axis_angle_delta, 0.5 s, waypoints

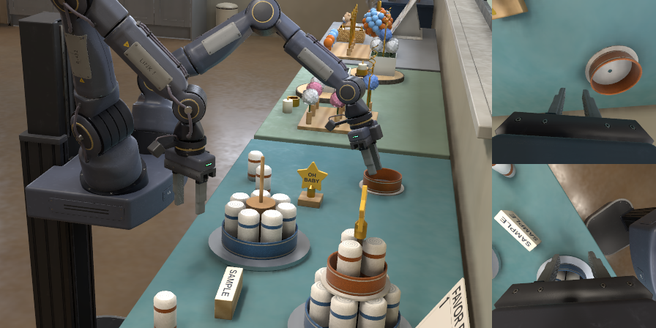R 289 -281 152, 0 0 -100, -86 50 0, 55. L 669 213 90, 38 -12 -92, 31 95 0, 33. Base. Camera 679 -1606 781, -19 91 -36, 98 21 3

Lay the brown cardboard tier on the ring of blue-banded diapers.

right position: 0.0 0.0 0.0
left position: 3.4 14.0 -2.1; rotation: -0.11 -0.51 0.85 8.9
base: 0.0 0.0 0.0
